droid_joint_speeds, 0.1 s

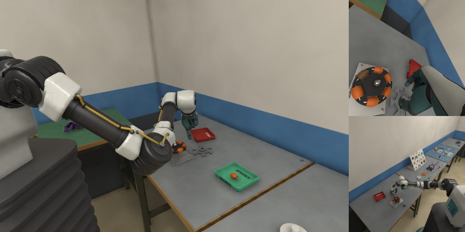R joints 12 43 98 45 -71 -11, 488 -444 103, 0 -10 -99, 97 25 -3, 19, tips 15 23 124, 15 71 126, 7 43 74, -10 40 66, -22 39 60. Torso joints 433. Base. Camera -395 -622 526, 91 25 -34, 23 -97 -9

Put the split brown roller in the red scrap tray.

[-0.06, -0.15, 0.33, -0.04, -0.35, -1.14, 0.80, 0.000, 0.000, 0.000, 0.000, 0.000, 0.000, 0.000, 0.000, 0.000, 0.000, 0.000, 0.000, 0.000, 0.000, 0.000, 0.000, 0.000, 0.000, 0.00]
